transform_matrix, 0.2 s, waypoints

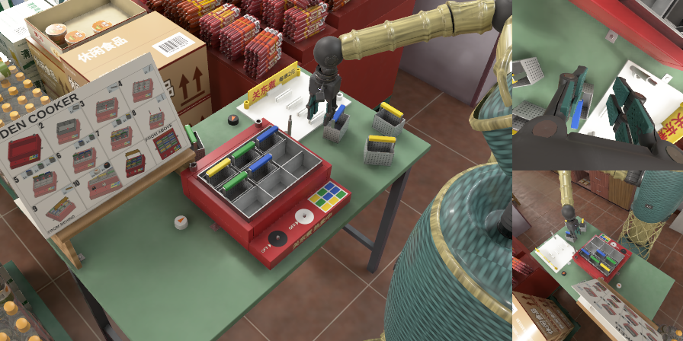R 657 -405 145, 0 1 -100, 100 9 0, 42. Base. Camera 79 664 1233, 41 -52 -75, -79 -61 0
matrix: -0.087 0.996 0.004 0.657 0.996 0.086 0.011 -0.405 0.010 0.005 -1.000 0.145; gripper: 0.042
base: 0.000 0.000 0.000

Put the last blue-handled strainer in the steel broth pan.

matrix: -0.147 0.989 0.002 0.650 0.989 0.147 -0.001 -0.468 -0.001 0.002 -1.000 0.136
